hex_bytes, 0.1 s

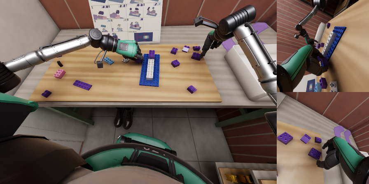R 326 361 436, 1 100 1, 46 -1 89, 32, tips 15 14 124, 15 79 125, 6 43 74, -10 40 66, -21 39 60. L -15 376 412, 44 82 36, -87 31 37, 14, tips 15 -26 124, 15 -66 126, 7 -44 65, -10 -41 58, -21 -40 52. Base. Camera 421, -4 87 49, 100 4 0

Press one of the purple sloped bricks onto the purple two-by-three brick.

800800800800800800AB38008008008008008008008008008008008008008008007C07CA7767EE8277FDFFF8008008008008008008007F37FA800800800800800800800800800
